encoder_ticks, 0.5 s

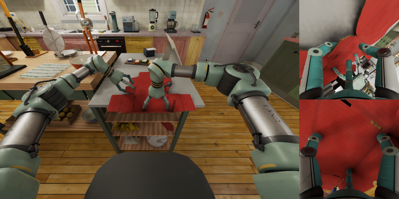R joints 97 16 -97 88 -120 101 39, 546 -36 855, 11 0 -99, -99 -2 -11, 142, tips 0 -81 147, 71 41 147, -70 41 146. L joints 85 29 -77 54 -88 85 -23, 669 127 892, 12 -68 -73, 93 -18 33, 57, tips 0 36 147, 33 -19 147, -31 -18 147. Torso joints 243. Base. Head 0 42. Camera 108 2 1285, 74 0 -67, 0 -100 0
3152,2231,949,3045,680,3194,2496,142,0,-81,147,71,41,147,-70,41,146,3011,2383,1173,2666,1049,3018,1781,57,0,36,147,33,-19,147,-31,-18,147,243,0,0,2048,2048,2526

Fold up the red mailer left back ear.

3143,2209,941,2962,734,3220,2418,132,0,-79,148,68,39,148,-68,40,147,3021,2312,1173,2682,1031,2970,1881,55,0,36,147,30,-17,146,-31,-18,147,243,0,0,2048,2049,2526
